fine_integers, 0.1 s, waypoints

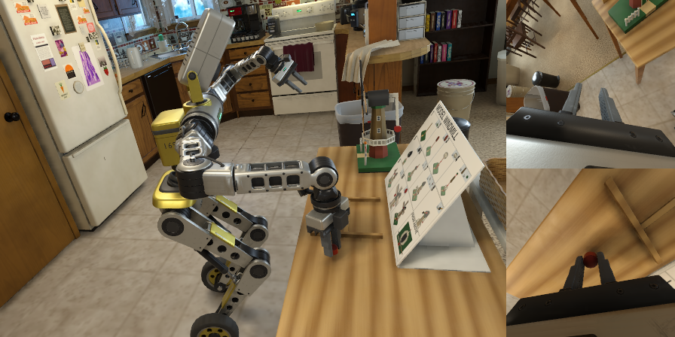R 398 -547 39, 4 -1 -100, 71 71 2, 25. L 445 287 237, 68 -6 -73, -66 -49 -57, 33. Base. Camera 291 -1251 624, -7 90 -43, 99 0 -16
39761,-54722,3893,11882,28606,70,2489,44489,28726,23676,-22754,13657,-9381,3275,0,0,0

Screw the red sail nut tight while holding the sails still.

40769,-50724,5893,11292,27516,392,1776,46485,26722,23676,-21345,14972,-10417,3675,6,-6,0
